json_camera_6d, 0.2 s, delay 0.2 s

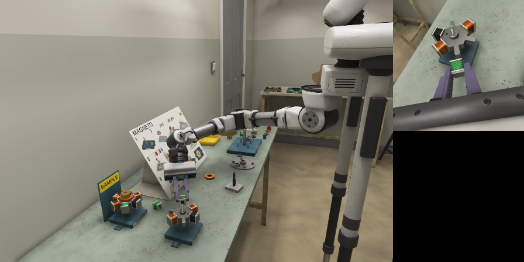R -48 223 859, 12 84 -53, -99 7 -10, 21. Base. Camera 551, -4 -95 -31
{"arm": {"position": [-0.048, 0.223, 0.859], "rotation": [0.049, -0.534, -0.844, -0.992, 0.072, -0.103], "gripper": 0.021}, "base": [0.000, 0.000, 0.000]}

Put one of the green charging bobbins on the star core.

{"arm": {"position": [-0.050, 0.224, 0.857], "rotation": [0.049, -0.531, -0.846, -0.993, 0.069, -0.100], "gripper": 0.000}, "base": [0.000, 0.000, 0.000]}
